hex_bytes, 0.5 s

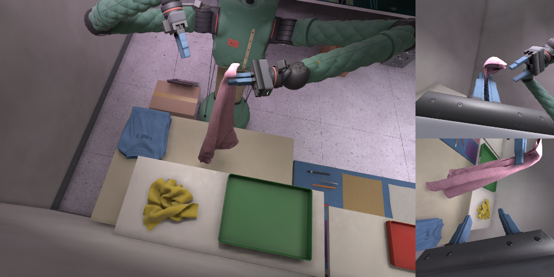R -56 600 555, 28 66 -70, 24 -75 -61, 59. L 95 578 435, -99 0 -10, -10 0 99, 5. Camera 1434, 3 93 38, 100 -4 0

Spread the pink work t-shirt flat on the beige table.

723517933787A76AD57597FA7F2754A6F81280BFFF
